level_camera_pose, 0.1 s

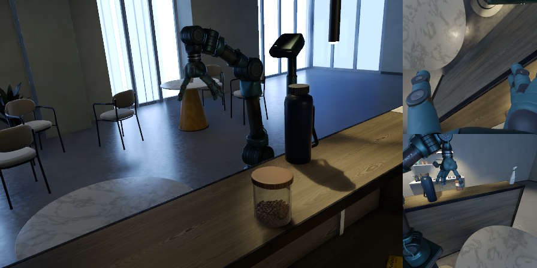R -40 300 1396, 0 100 0, 99 0 -16, 126, tips 0 -76 144, 35 102 129, 12 74 147, -12 74 147, -35 102 129. Camera 1671, -3 32 95, 100 8 0
R490575599500600500599500484126t500500500i500500500m500500500r500500500l500500500

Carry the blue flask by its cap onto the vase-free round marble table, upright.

R495574597499600499599501486117t500509500m500491500r500491500
